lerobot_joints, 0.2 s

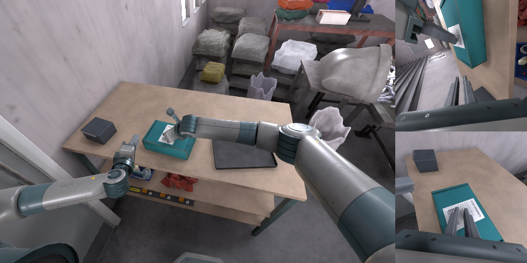R joints 66 2 -95 78 39 -45 42, 663 235 93, 43 52 -74, 78 -63 1, 16. L joints 19 58 -63 127 -32 -75 -12, 570 354 141, 93 21 -31, -35 19 -91, 12. Torso joints 855. Base. Camera 131 13 739, 66 10 -75, 14 -99 0
{"right_j1.pos": 66.1, "right_j2.pos": 1.8, "right_j3.pos": -95.0, "right_j4.pos": 78.4, "right_j5.pos": 39.4, "right_j6.pos": -44.8, "right_j7.pos": 42.2, "right_grip.pos": 13, "left_j1.pos": 19.2, "left_j2.pos": 57.8, "left_j3.pos": -63.3, "left_j4.pos": 127.3, "left_j5.pos": -31.9, "left_j6.pos": -75.1, "left_j7.pos": -11.5, "left_grip.pos": 9, "t1.pos": 855.5, "forward.pos": 0.0, "left.pos": 0.0, "turn_left.pos": 0.0}

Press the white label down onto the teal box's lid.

{"right_j1.pos": 66.8, "right_j2.pos": 1.8, "right_j3.pos": -94.9, "right_j4.pos": 78.9, "right_j5.pos": 41.0, "right_j6.pos": -45.7, "right_j7.pos": 41.8, "right_grip.pos": 12, "left_j1.pos": 19.3, "left_j2.pos": 57.7, "left_j3.pos": -63.3, "left_j4.pos": 127.2, "left_j5.pos": -31.8, "left_j6.pos": -75.1, "left_j7.pos": -11.6, "left_grip.pos": 9, "t1.pos": 854.7, "forward.pos": 0.0, "left.pos": 0.0, "turn_left.pos": 0.0}
